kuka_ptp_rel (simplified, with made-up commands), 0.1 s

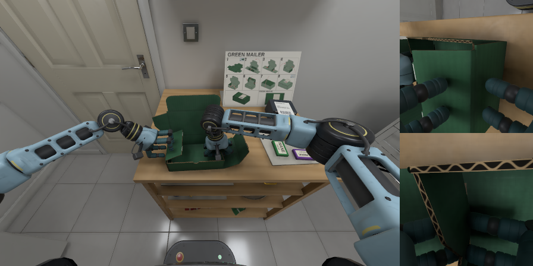R joints 82 23 -93 95 -105 95 161, 466 -82 9, 7 -20 -98, 0 98 -20, 0, tips 18 -7 107, 19 7 107, -19 5 103, -19 -8 107. L joints 61 63 -67 111 -70 59 129, 442 115 71, 3 -70 -71, -3 71 -70, 37, tips 19 27 111, 19 -27 111, -19 -27 111, -19 26 110. Torso joints 662. Base. Head 0 47. Camera 129 2 503, 68 0 -73, 0 -100 0

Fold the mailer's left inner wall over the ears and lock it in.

L: GRIP(37.0)
